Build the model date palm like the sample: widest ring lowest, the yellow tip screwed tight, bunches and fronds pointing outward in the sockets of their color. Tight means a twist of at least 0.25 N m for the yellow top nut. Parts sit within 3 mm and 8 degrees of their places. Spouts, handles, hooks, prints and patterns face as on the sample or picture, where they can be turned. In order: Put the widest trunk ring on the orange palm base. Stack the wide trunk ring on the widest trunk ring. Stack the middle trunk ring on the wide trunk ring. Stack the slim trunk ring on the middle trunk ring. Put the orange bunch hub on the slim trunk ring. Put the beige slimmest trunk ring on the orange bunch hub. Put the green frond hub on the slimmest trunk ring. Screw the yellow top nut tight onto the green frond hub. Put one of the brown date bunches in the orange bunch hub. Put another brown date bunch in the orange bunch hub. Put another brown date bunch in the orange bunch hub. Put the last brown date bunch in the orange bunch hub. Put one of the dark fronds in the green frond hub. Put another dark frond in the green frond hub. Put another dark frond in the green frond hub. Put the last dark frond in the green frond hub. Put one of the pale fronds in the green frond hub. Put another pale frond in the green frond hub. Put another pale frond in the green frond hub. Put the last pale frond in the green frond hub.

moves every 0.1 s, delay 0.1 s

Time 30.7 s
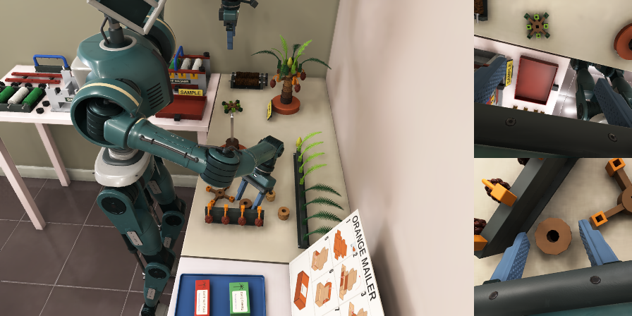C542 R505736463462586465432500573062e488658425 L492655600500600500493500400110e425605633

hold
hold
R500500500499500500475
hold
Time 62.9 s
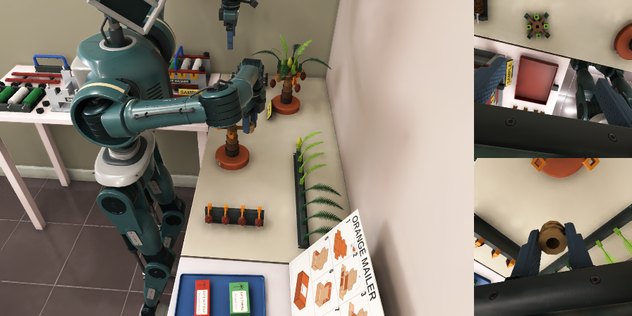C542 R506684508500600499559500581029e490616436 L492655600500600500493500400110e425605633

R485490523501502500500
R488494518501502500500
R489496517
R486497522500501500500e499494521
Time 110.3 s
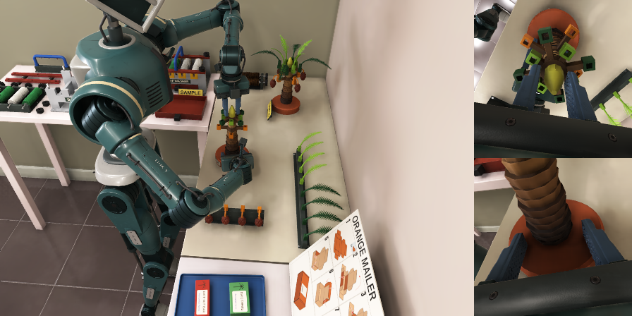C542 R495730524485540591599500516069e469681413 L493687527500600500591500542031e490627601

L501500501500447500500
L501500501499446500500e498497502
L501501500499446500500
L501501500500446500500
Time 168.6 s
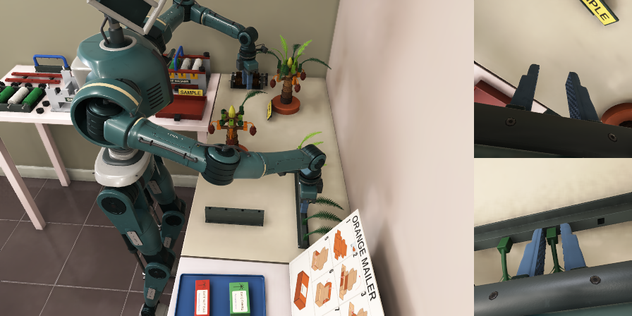C542 R553731458500600500507500600011e488655425 L508705603500600500539500408035e444637637

hold
hold
hold
R501492500
R500484500
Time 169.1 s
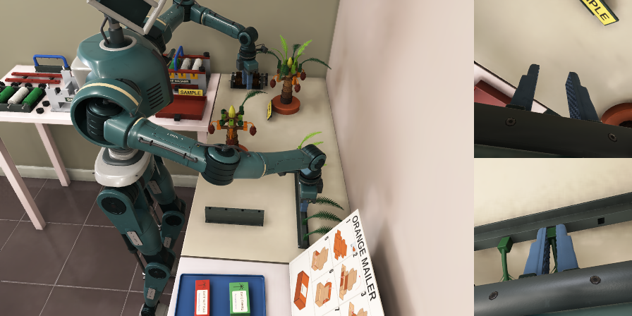C542 R553731458500600500507500600010e488654425 L508705603500600500539500408035e444637637

R497481502
R492484504
R487486506
R482487508e497488486
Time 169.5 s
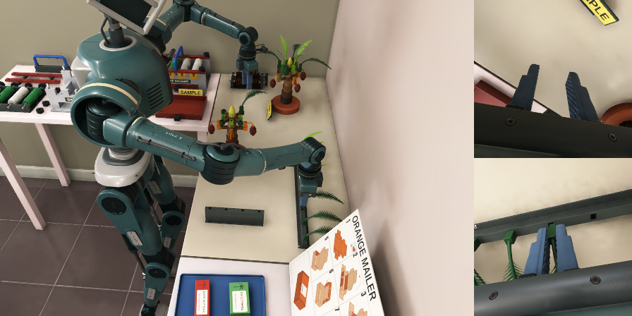C542 R550724459500600500507500600010e488650420 L508705603500600500539500408035e444637637

R475482515
R468477523500501500500
R465473530500503500500
R466471533500507500500
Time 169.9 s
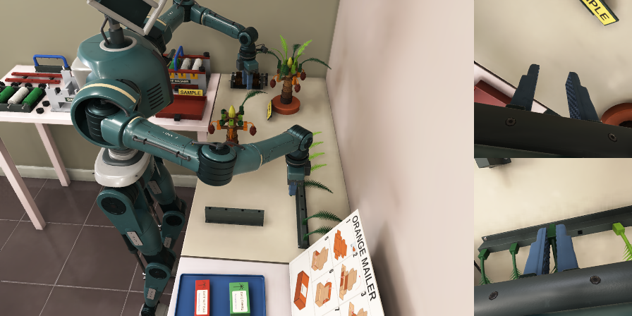C542 R539715466501600500508500600010e486643414 L508705603500600500539500408035e444637637

R468471536500512499500
R470472538500516499500
R472472540500518499500
R473472541500520498500
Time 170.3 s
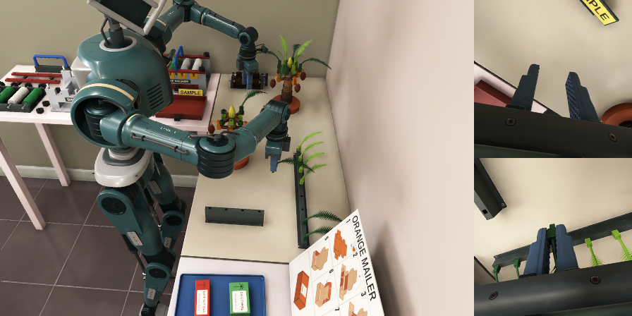C542 R525703482502600499526500596010e488637418 L508705603500600500539500408035e444637637

R474472541499521498500
R474472541499522499500
R474473541499521499500
R474474541499519498500
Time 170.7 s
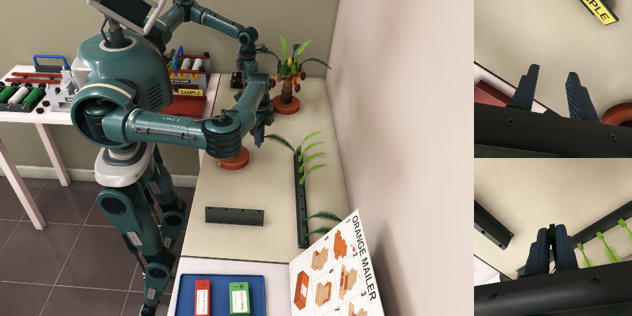C542 R513691499504600496555501584010e492631431 L508705603500600500539500408035e444637637

R475476539500516498500
R477481536500514499500
R483490527500509500500
R489497517500505500500
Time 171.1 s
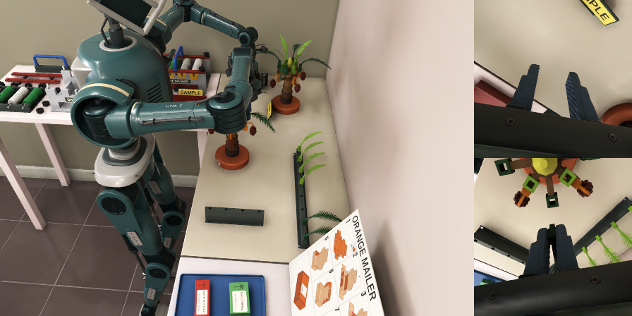C542 R503682515505600494572500569010e493626445 L508705603500600500539500408035e444637637

R495500508
hold
hold
hold
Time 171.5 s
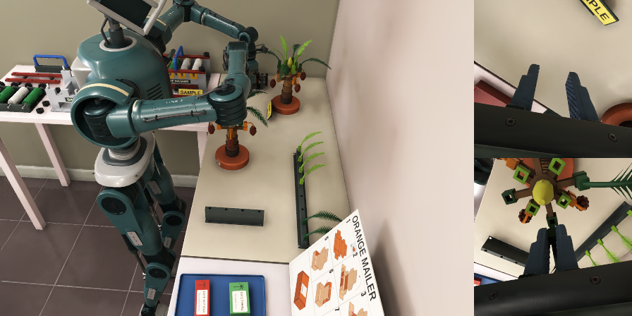C542 R501682518505600494574500567010e493626447 L508705603500600500539500408035e444637637

R500502499
R500504499
R500505500
R500505500
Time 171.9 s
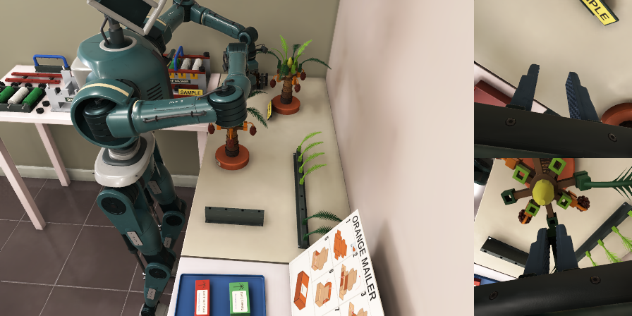C542 R501683518505600494574500567010e493626446 L508705603500600500539500408035e444637637

R500505500500499500500
R500505500
R500506500
R500506500
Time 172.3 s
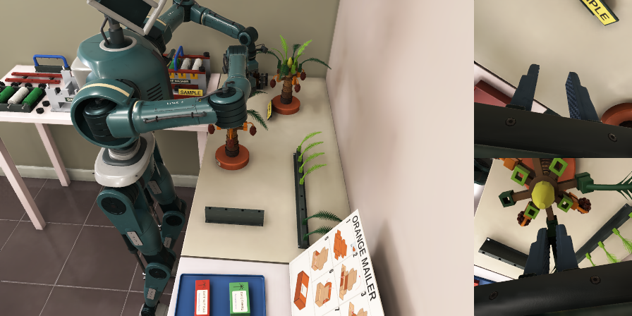C542 R501685518505600494573500568010e493628446 L508705603500600500539500408035e444637637

R500506500
R500506500
R500506500
R500506500
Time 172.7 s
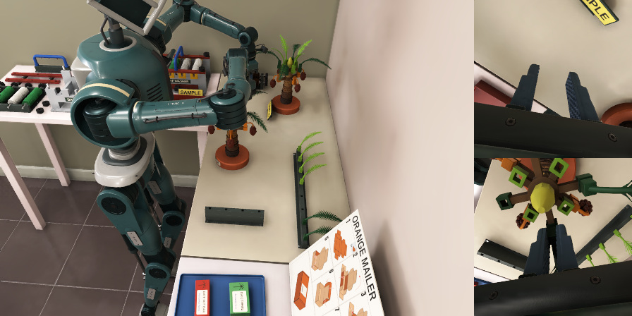C542 R501687518505600494573500568010e493629446 L508705603500600500539500408035e444637637

R500506500
R500506500
R500506500
hold
hold
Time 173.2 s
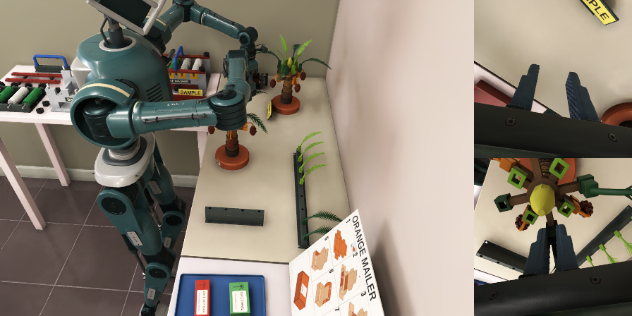C542 R501688518505600494573500568010e494629446 L508705603500600500539500408035e444637637

R500504500
R500502500500500500510
R500501500500500500509
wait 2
R500498500
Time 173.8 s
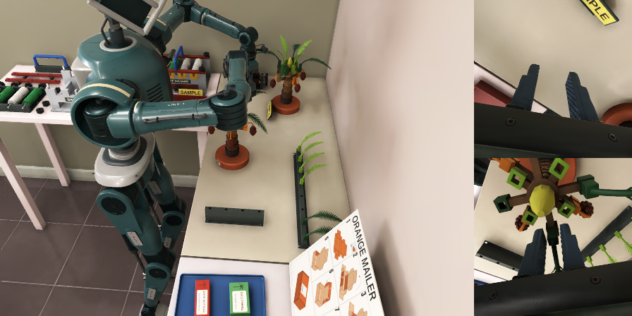C542 R501689518505600494573500568019e494629446 L508705603500600500539500408035e444637637

R500492500
R500486500
R499484500
R499484499
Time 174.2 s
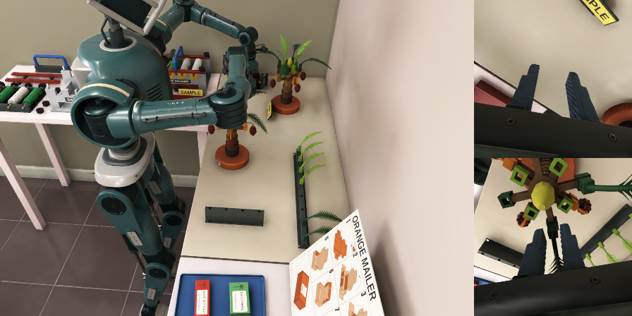C542 R501684518505600494573500568019e493627446 L508705603500600500539500408035e444637637

R499478495e498486496
R499471489500500500507e496480488
R497472478500498500500e495483478
R495477469499496500500e495491472
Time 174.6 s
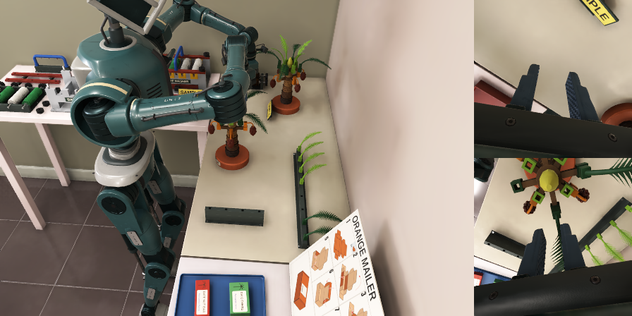C542 R500673513506600495573500569026e492620441 L508705603500600500539500408035e444637637

R496485472499495500500e495494474
R497493479499496500500
R499498480499496500500
R501502475499494500500
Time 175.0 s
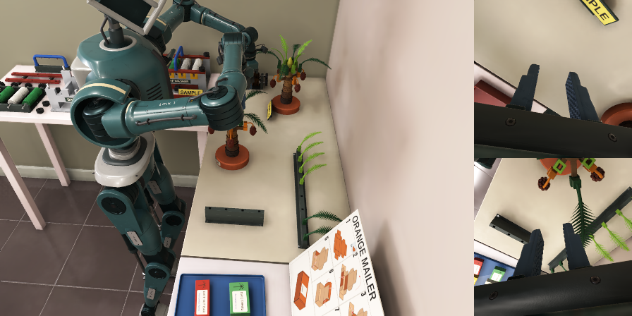C542 R499669503507600494568500573026e490619431 L508705603500600500539500408035e444637637

R507509466499491500500
R514516458499488499500
R520523457499486499500
R523527459499485498500
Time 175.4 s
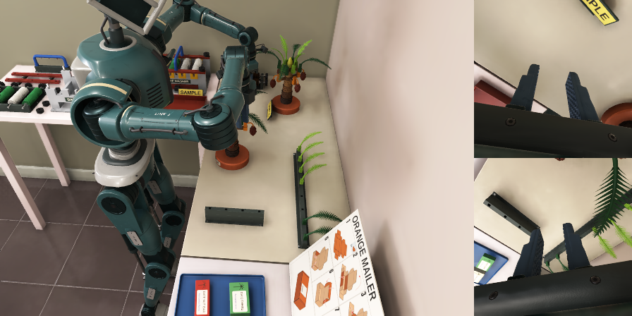C542 R504675486509599494554500584026e486624415 L508705603500600500539500408035e444637637

R525530462499485498500
R527532464499484498500
R528533466499484498500
R529533467499484498500
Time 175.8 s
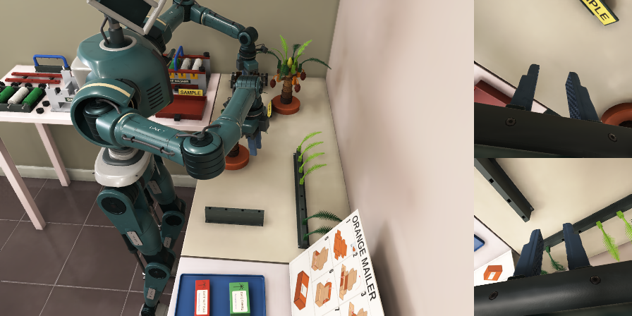C542 R516689471513599496534500594026e480632403 L508705603500600500539500408035e444637637

R530534468499485498500
R530534469499486498500
R531534470499488499500
R532534471499490499500
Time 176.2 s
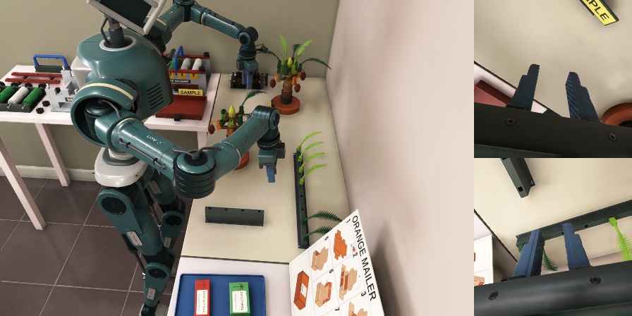C542 R529703457515599498514500599026e476640398 L508705603500600500539500408035e444637637

R534533474500493499500
R535533475
R534531478500499499500
R532528482
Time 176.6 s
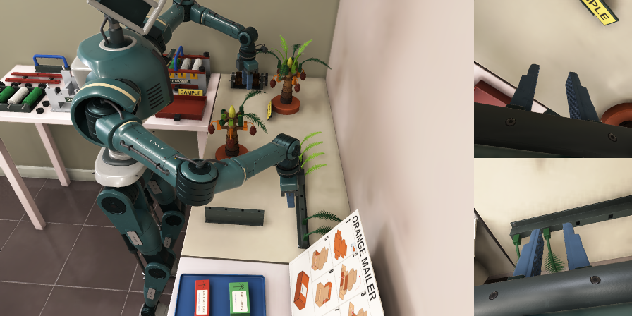C542 R544718446516599499507500600026e477646401 L508705603500600500539500408035e444637637

R525520489
R517513494
R509506498
hold
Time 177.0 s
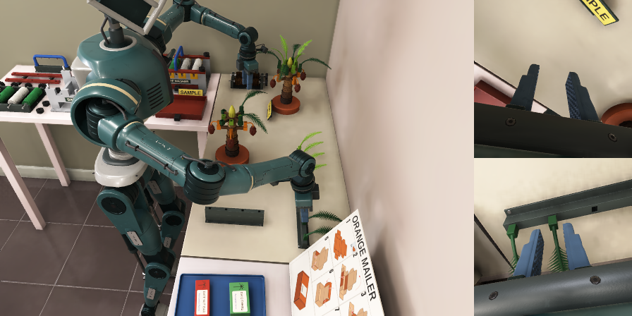C542 R552724443516599499507500600026e480650406 L508705603500600500539500408035e444637637

hold
hold
R500506500
R500514500
R500518501
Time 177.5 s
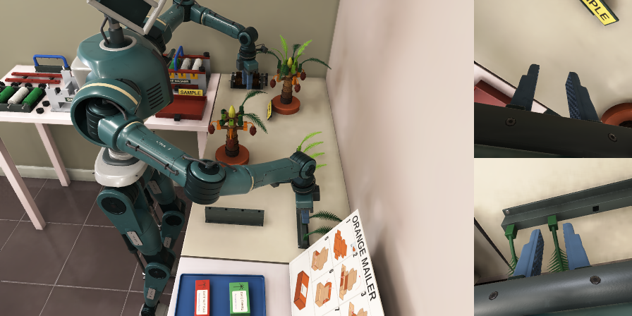C542 R552727443517599499507500600026e480652406 L508705603500600500539500408035e444637637

R501516501
R500510501
R500503500
hold
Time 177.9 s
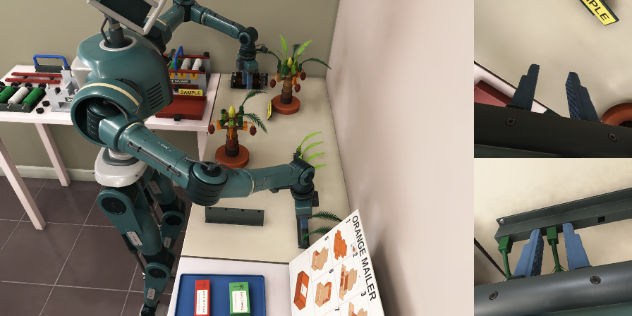C542 R552731443517599499507500600026e481654408 L508705603500600500539500408035e444637637

R500499500500499500474
hold
R500500500500500500500
hold
hold
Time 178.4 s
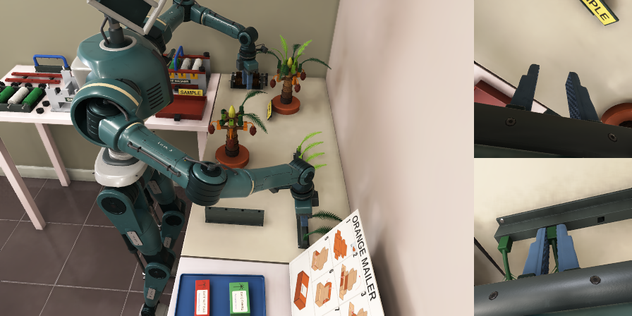C542 R552731443517599499507500600010e481654408 L508705603500600500539500408035e444637637

hold
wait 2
R501492500
R501484500
R501480500
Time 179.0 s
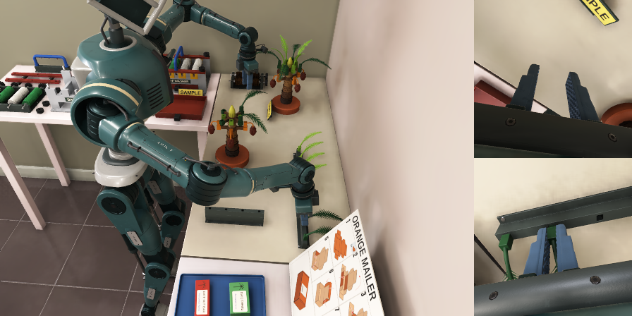C542 R552728443517599499507500600010e481652407 L508705603500600500539500408035e444637637

R499481501
R494482505e498487494
R488482511500501500500
R479477518500506500500
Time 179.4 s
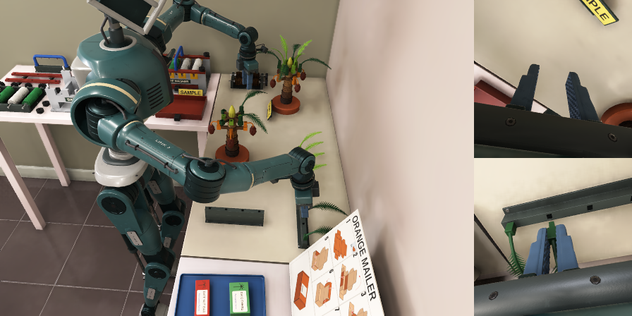C542 R549720445517599499507500600010e480647405 L508705603500600500539500408035e444636637

R472473525500513500500
R468470528500520500500
R466469529500526500500
R466469530500531499500
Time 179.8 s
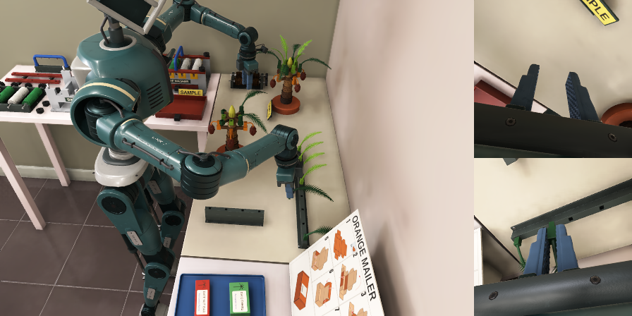C542 R536707456517598494534500594010e479641403 L508705603500600500539500408035e444636637

R465470530499535499500
R465470529499537500500
R466471529500538500500
R467472528499539499500e512487521
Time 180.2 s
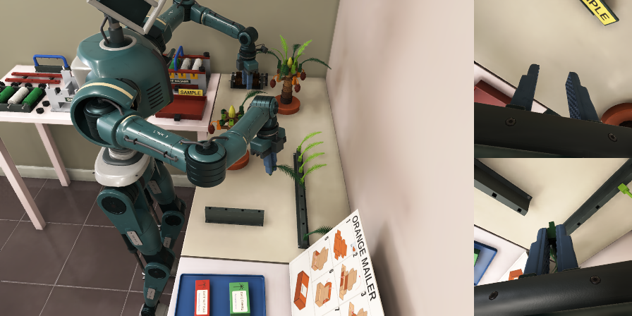C542 R521695469512598485577500563010e483636408 L508705603500600500539500408035e444636637

R468474528499538500500e512484524
R468475530499538500500
R468477532499539500500e510477528
R468478534499539500500e509475531
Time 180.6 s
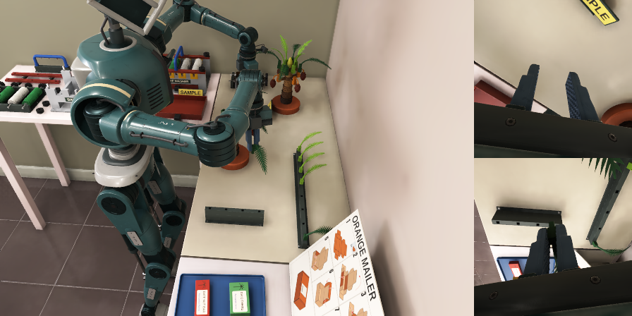C542 R507684481502598479599500512010e488628420 L508705603500600500539500408035e444637637

R468480537499538500500e506471533
R470484539499536500500e505476535
R474489539499533500500e504484533
R481494533500525501500e504495527
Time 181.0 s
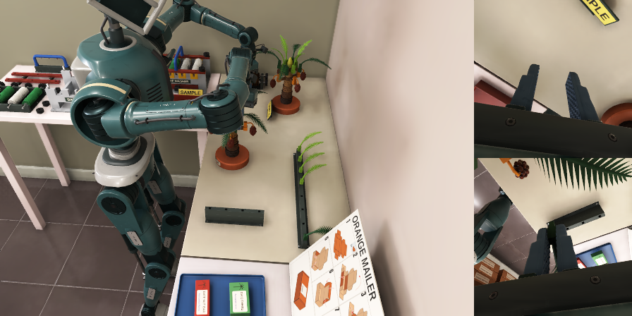C542 R494677497491597479592500460010e490618434 L508705603500600500539500408035e444637637

R488499525500517501500
R491502520500513500500
R491503520500512500500
R489505528500514500500
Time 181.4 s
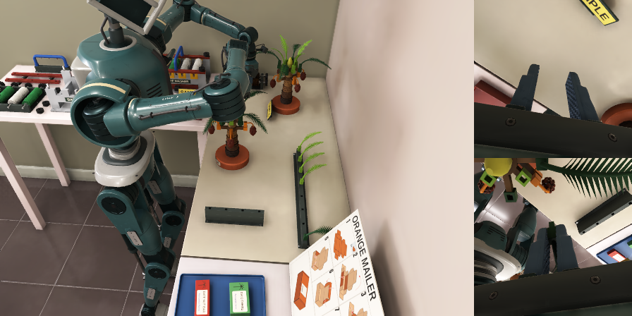C542 R489677507486597481581500441010e492618443 L508705603500600500539500408035e444637637

R488509534500516500500
R490511527500513500500
R494511517500508500500
R497507507500504500500
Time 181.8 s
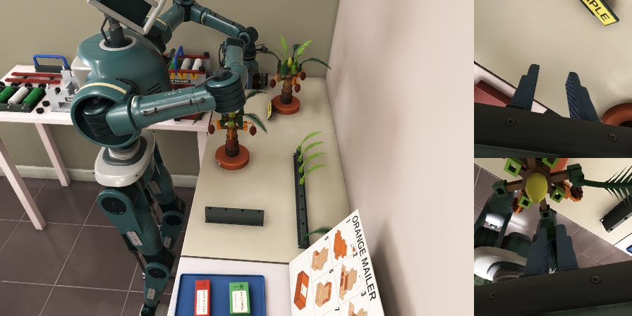C542 R485681518482597483568500427010e492621453 L508705603500600500539500408035e444637637

R499503502
hold
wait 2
R500502500
R500504499
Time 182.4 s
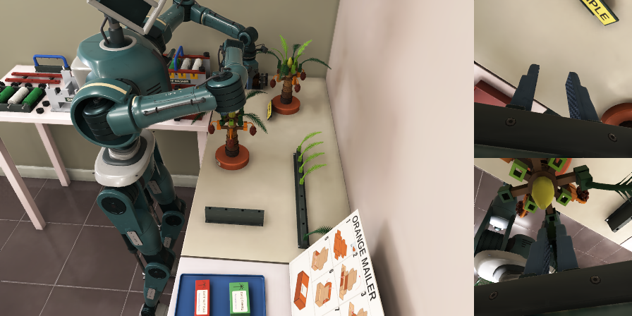C542 R485682519482597484567500426010e492621453 L508705603500600500539500408035e444637637

R500505499
R500505499
R500506500
R500506500
